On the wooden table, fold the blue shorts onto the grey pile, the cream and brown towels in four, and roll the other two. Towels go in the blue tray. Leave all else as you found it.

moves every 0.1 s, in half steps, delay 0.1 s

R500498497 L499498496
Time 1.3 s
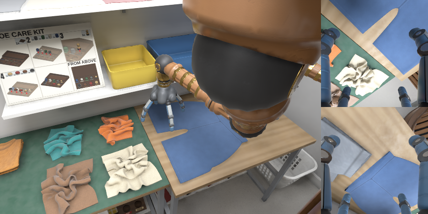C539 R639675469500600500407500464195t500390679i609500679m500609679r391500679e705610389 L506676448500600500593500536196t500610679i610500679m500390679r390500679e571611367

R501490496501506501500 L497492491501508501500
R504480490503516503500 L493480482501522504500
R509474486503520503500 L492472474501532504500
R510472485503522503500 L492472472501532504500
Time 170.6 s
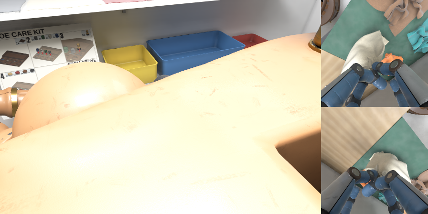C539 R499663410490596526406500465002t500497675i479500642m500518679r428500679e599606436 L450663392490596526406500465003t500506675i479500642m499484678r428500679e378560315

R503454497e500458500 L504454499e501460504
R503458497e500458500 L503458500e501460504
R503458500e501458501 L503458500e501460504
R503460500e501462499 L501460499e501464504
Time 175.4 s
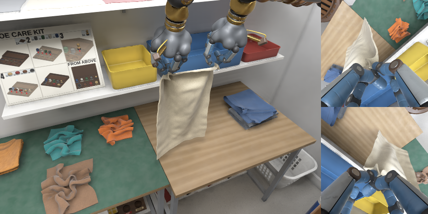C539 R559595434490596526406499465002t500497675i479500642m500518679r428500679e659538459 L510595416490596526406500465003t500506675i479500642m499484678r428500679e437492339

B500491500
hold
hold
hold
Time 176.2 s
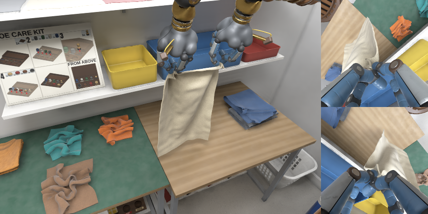C539 R563595435490596526406500465002t500497675i479500642m500518679r428500679e664538461 L514595417491596526406500465003t500505675i479500642m499484678r428500679e442492341

hold
hold
hold
L503498497
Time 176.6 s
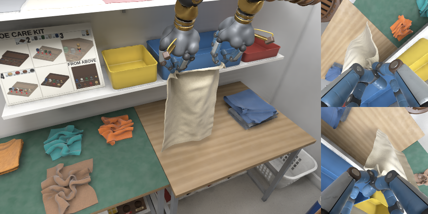C539 R564595436490596526406500465002t500497675i479500642m500518679r428500679e664538461 L515595417491596526406500465003t500505675i479500642m499484678r428500679e442492341

hold
hold
L506498500
hold
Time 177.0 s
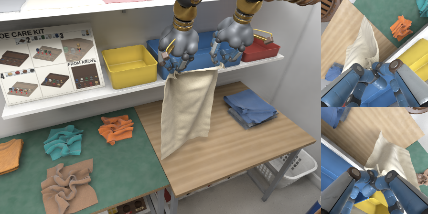C539 R563595435490596526406500465002t500497675i479500642m500518679r428500679e664538461 L514595417491596526406500465003t500505675i479500642m499484678r428500679e442492341

R504498499
hold
hold
hold
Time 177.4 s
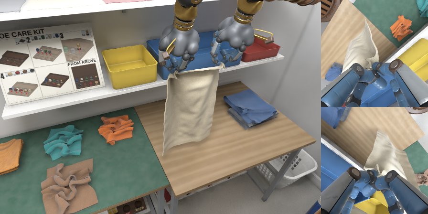C539 R564595436490596526406500465002t500497675i479500642m500518679r428500679e664538461 L514595417491596526406500465003t500505675i479500642m499484678r428500679e442492341

hold
hold
hold
hold
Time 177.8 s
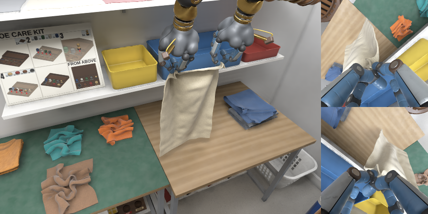C539 R563595436490596526406500465002t500497675i479500642m500518679r428500679e664538461 L514595417491596526406500465003t500505675i479500642m499484678r428500679e442492341

hold
hold
hold
hold
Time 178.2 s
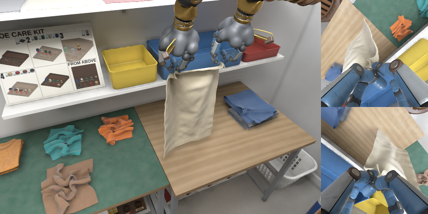C539 R563595436490596526406500465002t500497675i479500642m500518679r428500679e664538461 L514595417491596526406500465003t500505675i479500642m499484678r428500679e442492341

hold
hold
hold
hold
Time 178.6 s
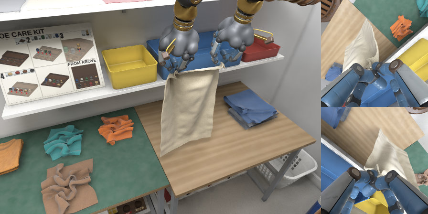C539 R563595436490596526406500465002t500497675i479500642m500518679r428500679e664538461 L514595417491596526406500465003t500505675i479500642m499484678r428500679e442492341

hold
hold
hold
hold
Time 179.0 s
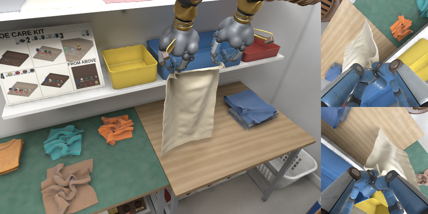C539 R563595436490596526406500465002t500497675i479500642m500518679r428500679e664538461 L514595417491596526406500465003t500505675i479500642m499484678r428500679e442492341

hold
hold
hold
hold
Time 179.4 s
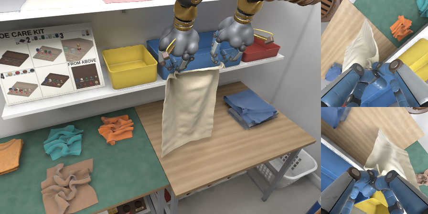C539 R563595436490596526406500465002t500497675i479500642m500518679r428500679e664538461 L514595417491596526406500465003t500505675i479500642m499484678r428500679e442492341

hold
hold
hold
R520502492497500500500 L520502492497500500500
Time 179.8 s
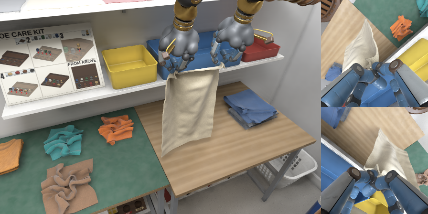C539 R563595436490596526406500465002t500497675i479500642m500518679r428500679e664538461 L514595417491596526406500465003t500505675i479500642m499484678r428500679e442492341

R537504486496500499500 L536504485496500499500
R544506485496500499500 L543504484496500499500
R543504486496500499500e532482505 L543504484494500500500
R543504486494500497500e531460512 L541506485494500500500
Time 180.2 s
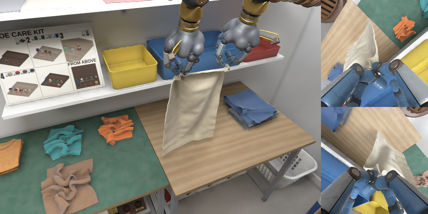C539 R569596433491597524406500465002t500497675i479500642m500518679r428500679e670539460 L520596415492597524406500465003t500505675i479500642m499484678r428500679e443494346

R541506485494500497500e531472506 L541506485494500497500
R540506486494500497500 L540506484494500497500
R540506484494500497500 L538506485496500499500
R541504485494500497500 L538506485494500500500
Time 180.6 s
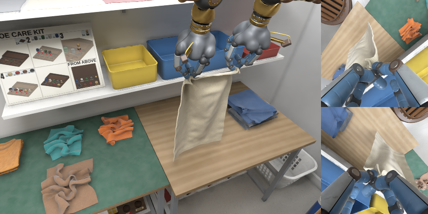C539 R578598430492598520406500465002t500497675i479500642m500518679r428500679e677534461 L529597412493598520406500465003t500505675i479500642m499483678r428500679e446497353

R543506484494500497500 L540506484493500498500
R541506485494500497500 L541504485494500497500
R541506485494500497500 L540504484496500499500
R541504485494500497500 L540506484496500499500
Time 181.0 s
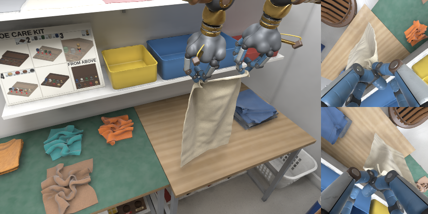C539 R587599427494599516406500465002t500497675i479500642m500519679r428500679e685536459 L537599409494599515406500465002t500505675i479500642m500483678r428500679e449501360

R541506485494500497500 L540508484494500497500e521512536
R538506485494500497500 L537506483493500498500e522510537
R538506485494500497500 L537504483494500500500
R541504485494498497500 L538506485496500499500m500513493
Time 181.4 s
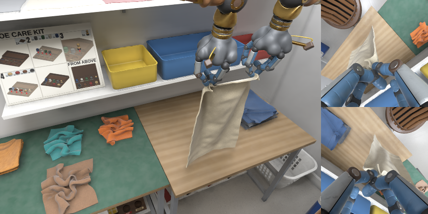C539 R596601424496599512406500465002t500497675i479500642m500519679r428500679e694537457 L546601405496599511406500465002t500505675i479500642m500483678r428500679e453505368

R538504485494500497500 L537506483494500497500
R523502489 L521502488
L506500494
hold
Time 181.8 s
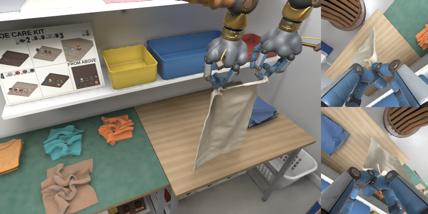C539 R603602422497600508406500465002t500497675i479500642m500519679r428500679e701537454 L553602403497600508406500465002t500504674i479500642m500483678r428500679e457508374

R499500499
hold
hold
hold
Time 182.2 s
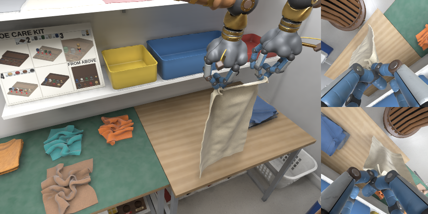C539 R603602422497600508406500465002t500497675i479500642m500519679r428500679e701537454 L553602403497600508406500465001t500503674i479500642m500483679r428500679e457508374

hold
hold
hold
R500498497
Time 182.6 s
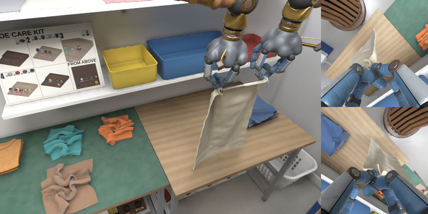C539 R603602422497600508406500465002t500497675i479500642m500519679r428500679e701537454 L553602403497600508406500465000t500503674i479500642m500483679r428500679e457508374

hold
hold
hold
hold
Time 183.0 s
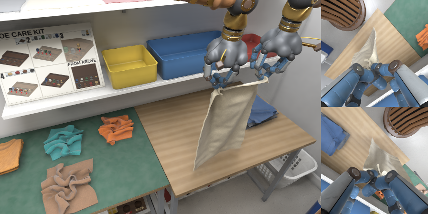C539 R603602422497600508406500465002t500497675i479500642m500519679r428500679e701537454 L553602403497600508406500465000t500503673i479500642m500483679r428500679e457508374

hold
R500514500 L500514500
R500528503501498501500 L499528501501500501500
R500532503e506506494 L499532501504500501500
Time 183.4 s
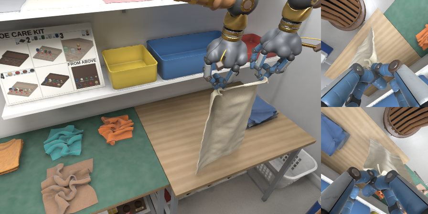C539 R603603422497600508406500465002t500497675i479500642m500519679r428500679e701538454 L553603403497600508406500465000t500503673i479500642m500483679r428500679e457509374

R500532503503500500500e500504497 L500532503
R496532510506500500500 L497532511504500501500
R493530518506500503500 L493532518506500503500
R491530523507500504500 L490530521507500502500
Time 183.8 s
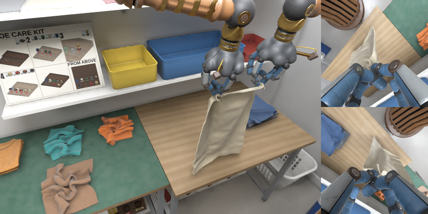C539 R602611424497599510407501464002t500497675i479500642m500519679r428500679e702539453 L552611405496599510406500465000t500502673i479500642m500483679r428500679e458514374

R491532523508500503500 L491530523507500502500
R493532521507500502500 L491532523508498503500
R493532521506500503500 L493532521508500503500
R491530523507500504500 L491530523507500502500e507510504
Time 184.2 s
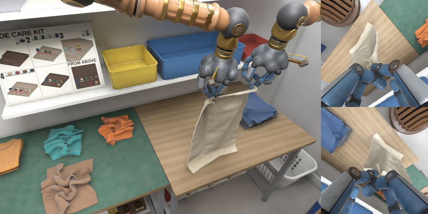C539 R600619430495599515407501465002t500497675i479500642m500519679r428500679e702541452 L550619411494599515406500465000t500502673i479500642m500483679r428500679e458518374

R491530523508500503500 L491530520506500503500
R493528521508500503500 L490530521508500503500
R493528521508500503500 L491528523508500503500
R493526521507500504500 L491526523508500503500
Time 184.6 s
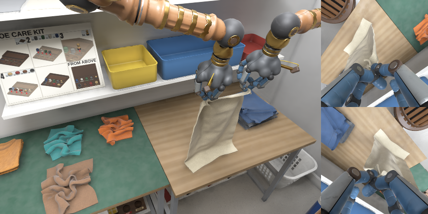C539 R598626436493598520406501465002t500497675i479500642m500519679r428500679e701544451 L548626417492598520406500465000t500502673i479500642m500483679r428500679e460521374

R491526523507500504500 L493524521508500503500m500513493
R491526523507500502500 L491526520507500502500
R491526523507500502500 L493528521507500502500
R491524523507500504500 L491526523508500503500m500513493
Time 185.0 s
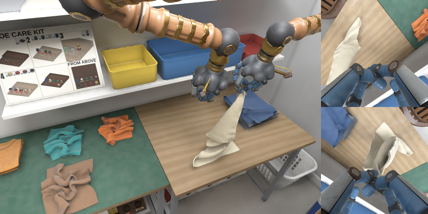C539 R596632441491596525407501465002t500497675i479500642m500518679r428500679e701546450 L545632422490596525406500465000t500500672i479500642m500487677r428500679e461525374

R493524521507500504500 L491526523508500503500
R493526521508500503500 L491526523508500503500
R491526520508500503500 L493526521507500502500m500514492
R490526521508500503500 L493526521507500502500
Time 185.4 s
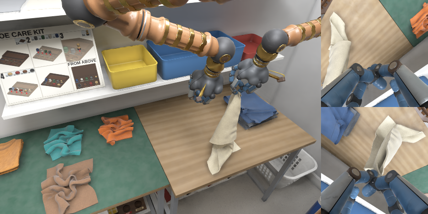C539 R593638447489595530406500465002t500497675i479500642m500518679r428500679e700548449 L543638428488594531406500465000t500501672i479500642m500487677r428500679e462530374

R491526523508500503500 L491526523508500503500e510512507
R493526521507500504500 L491526523508500503500
R493526521507500504500 L490526521508500503500
R491526523508500503500 L491526520507500502500
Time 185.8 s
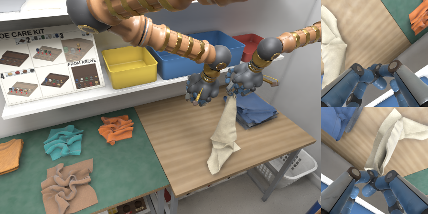C539 R591645453487593535406500465002t500497675i479500642m500518679r428500679e699551448 L541645434487593536406500465000t500501672i479500642m500487677r428500679e464533375

R491524520507500502500 L491524520507500502500
R496514510504500501500 L496514510
L499504501501500501500
hold
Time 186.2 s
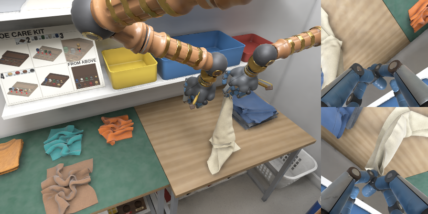C539 R589650457486591539406501465002t500497675i479500642m500518679r428500679e697554447 L539650438486591539406500465000t500501672i479500642m500487677r428500679e465537375

hold
hold
hold
hold
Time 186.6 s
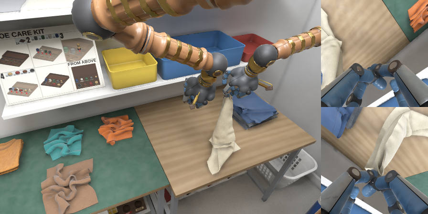C539 R590650457486591540406500465002t500497675i479500642m500518679r428500679e697554447 L539650438485591539406500465000t500501672i479500642m500487677r428500679e465537375

R498514513503500503500 L500498486499500499500
R495528527506500503500 L499498473496500499500
R493532530506500503500e484508501 L498498469496500499500
R494530528506500503500 L498498469496500499500
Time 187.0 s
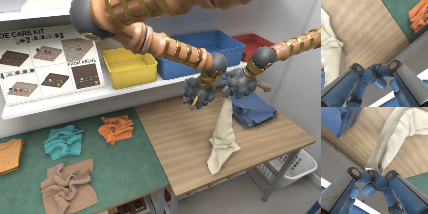C539 R589653461485590541406500465002t500497675i479500642m500518679r428500679e697555446 L539650436486591538406500465000t500501672i479500642m500487677r428500679e464536374

R495530530506500503500 L498498472496500499500
R495532530506500503500 L499498470494500497500
R495532530507500502500 L498498469494500497500
R494532528507500502500 L498500469496500499500
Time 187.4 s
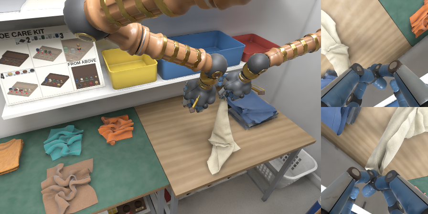C539 R587661468483588545406500465002t500497675i479500642m500518679r428500679e695557446 L539650429487593535406500465000t500501672i479500642m500487677r428500679e462536371

R494530528506500503500 L499500470494500500500e496492499
R494530528506500503500 L498498472493500498500e496490499
R495532530506500503500 L498498472e492490494
R495532530506500503500 L499498470496500499500
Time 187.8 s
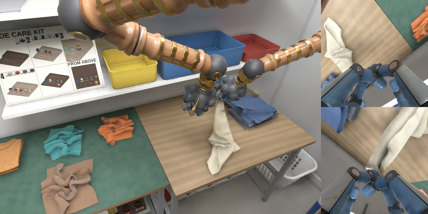C539 R586668475482586548406500465002t500497675i479500642m500518679r428500679e691561444 L538650423488594531406500465000t500501672i479500642m500487677r428500679e460534369

R493532532506500503500 L500502469494500497500
R491532534506500503500 L502506467494500497500
R492532535506500503500 L503508466496500499500
R492532538507498502500 L503508466494500500500
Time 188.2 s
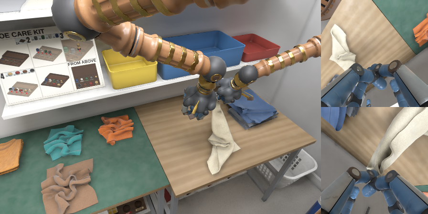C539 R584676483481584552406500465002t500497675i479500642m500518679r428500679e688565443 L538650416490596528406500465000t500501672i479500642m500487677r428500679e458534366

R492534535m500486493 L503508466493500498500
R491534534504500501500 L503508466494500497500
R492534535506500503500e465514495 L503508466496500499500
R492532535506500503500 L503508466496500499500
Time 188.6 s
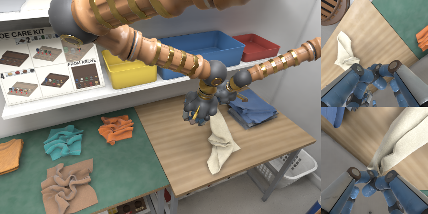C539 R581684492480581554406501465002t500497675i479500642m500518679r428500679e682568441 L538652409491597524406500465000t500501672i479500642m500487677r428500679e457535364

R492532535506500503500 L503508466494500497500
R493530532 L505506470494500497500
R496518518 L504502482
R501504504501500501500
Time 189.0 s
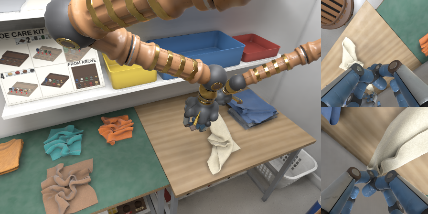C539 R579692500479579557407500465002t500497675i479500642m500518679r428500679e674572440 L539654402493598520406501465000t500501672i479500642m500487677r428500679e457536361

L501500496
hold
hold
hold
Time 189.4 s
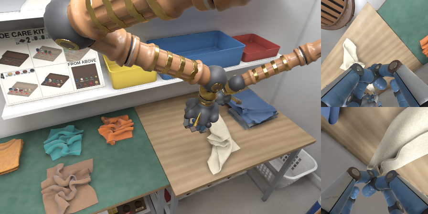C539 R579693501478579557407500464002t500497675i479500642m500518679r428500679e674572439 L539655401493598520406500465000t500501672i479500642m500487677r428500679e456536361

R500500497 L501502499
R500508497e491510503 L501510499e504508510
R501524499e493526504 L501524499e503522509
R501540499e492540500 L501538499e501538504
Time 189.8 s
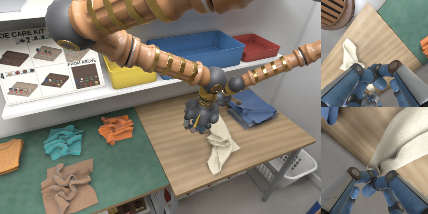C539 R579694501478579557406500465002t500497675i479500642m500518679r428500679e674573439 L539657401493598520406500465000t500501672i479500642m500487677r428500679e457537361

R500548500e487546496 L501548499e503546503
R501544499e489544497 L501548499e503544503
R503538497e493540501 L500538497e503540503
R503538497e493540501 L500536497e500538503
